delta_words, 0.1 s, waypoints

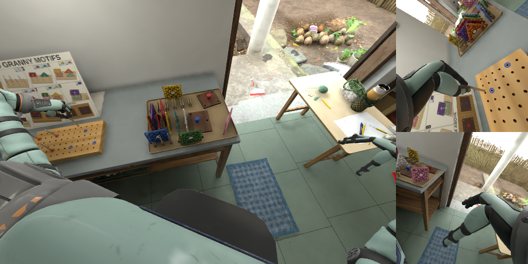R 450 442 177, -42 91 0, 0 0 100, 81, tips 13 -10 103, 18 89 104, 3 90 105. L -537 473 374, -11 98 17, -84 0 -55, 0, tips 13 -32 105, 14 -46 106, 6 -37 57. Base. Head 20 54. Camera 617, -2 85 52, 100 3 0

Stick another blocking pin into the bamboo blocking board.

R right 0 tipaway 0t500500500i500500500 L right 2 down 30 near 2 cw 1t501494498i501507498m500500500 E497499
